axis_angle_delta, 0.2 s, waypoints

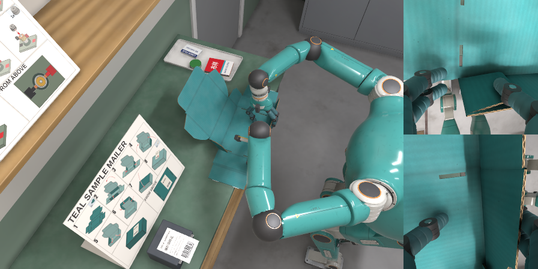R 501 -54 26, -19 1 -98, -98 1 19, 59, tips 0 -38 145, 12 38 146, -12 38 147. L 477 110 41, 5 -26 -96, 5 -96 26, 60, tips 0 39 146, 12 -38 147, -12 -38 147. Base. Camera 338 827 1199, 26 -51 -82, -91 -41 -4

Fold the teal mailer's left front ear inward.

right position: 0.0 -0.1 -1.4; rotation: -0.11 0.99 0.02 2.1; gripper: 7.0; thumb: 0.0 -1.2 0.2; index: 0.0 0.0 0.0; middle: 0.0 -0.2 0.0
left position: 1.4 0.6 2.6; rotation: 0.37 0.24 -0.90 0.2; gripper: 6.1; thumb: 0.0 0.2 0.0; index: 0.0 0.0 0.0; middle: 0.0 0.0 0.0
base: 0.0 0.0 0.0
